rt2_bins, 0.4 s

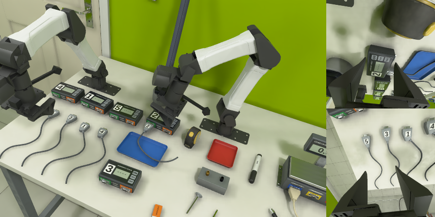R 398 -294 118, -9 -4 -99, -2 100 -4, 75. L 159 106 51, -2 -26 -97, 100 -7 0, 75. Camera 891 308 751, -72 -25 -65, -40 91 10

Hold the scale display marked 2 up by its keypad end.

0 128 128 128 128 128 128 0 127 129 117 129 129 128 0
